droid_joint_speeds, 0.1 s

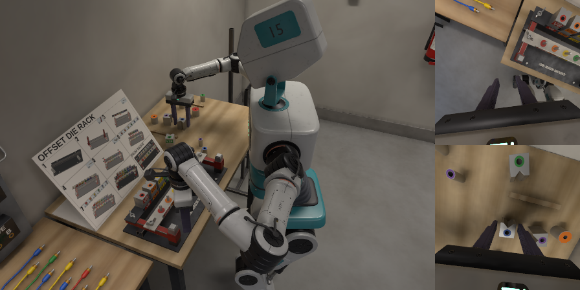R joints 83 67 -86 95 -93 87 -47, 463 -395 30, 0 1 -100, 97 -25 0, 56. L joints 127 76 -103 122 -70 104 -122, 336 335 192, 0 0 -100, 18 -98 0, 47. Torso joints 313. Base. Camera 198 962 1004, 5 -77 -63, -100 -5 -1

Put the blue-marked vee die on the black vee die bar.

[0.00, 0.00, 0.00, 0.00, 0.00, 0.00, 0.00, 1.00, 0.00, 0.00, 0.00, 0.00, 0.00, 0.00, 0.00, 0.63, 0.000, 0.000, 0.000, 0.00]
